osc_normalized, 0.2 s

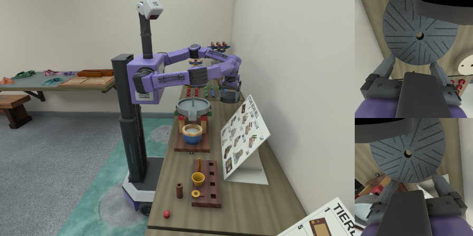R 587 -38 954, -1 2 -100, 95 -30 -2, 94. L 627 87 953, -2 -2 -100, -95 30 1, 94. Base. Camera 355 -1185 1434, -8 88 -47, 100 7 -4

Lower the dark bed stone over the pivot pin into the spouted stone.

[-0.021, 0.004, 0.009, -0.001, -0.002, 0.000, -0.99, -0.021, 0.006, 0.012, -0.002, -0.006, 0.000, -1.00, -0.297, -0.007, 0.082]
